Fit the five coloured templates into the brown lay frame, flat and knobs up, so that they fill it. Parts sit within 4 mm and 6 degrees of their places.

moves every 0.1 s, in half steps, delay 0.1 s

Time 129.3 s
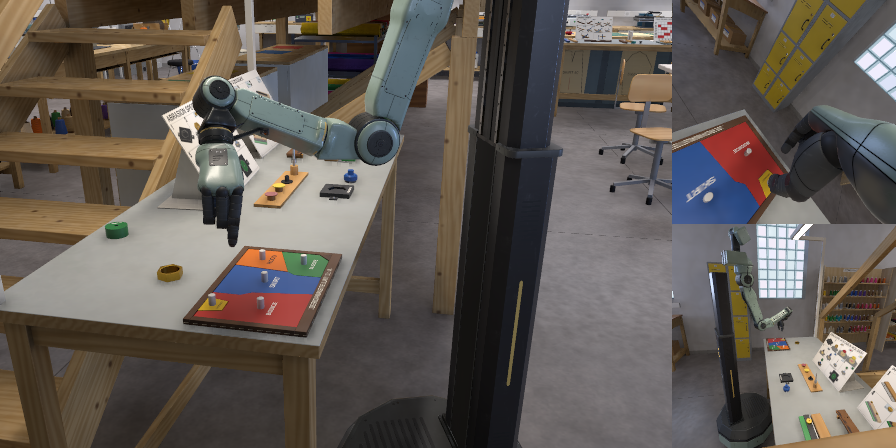C522 R453608515500600500518500402023t519526648i520586650m508552590r487548580e521576568

hold
hold
hold
hold
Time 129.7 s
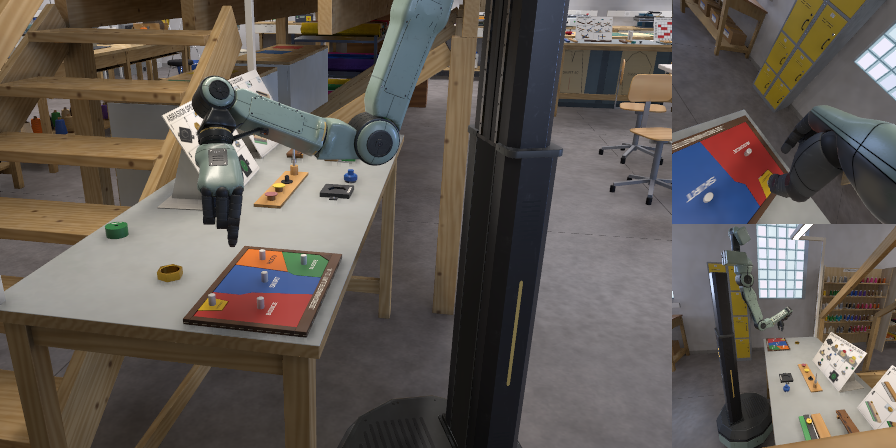C522 R453608515500600500518500402023t519526648i520586650m508552590r487548580e521576568

hold
hold
hold
hold
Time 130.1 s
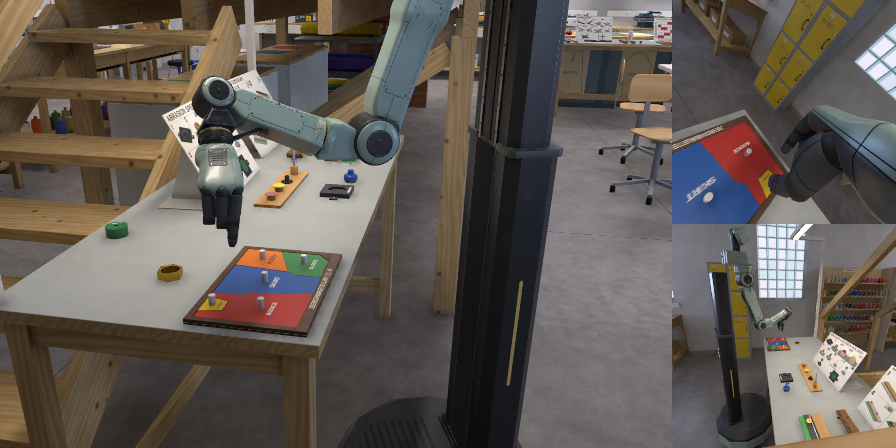C522 R453608515500600500518500402023t519526648i520586650m508552590r487548580e521576568

done
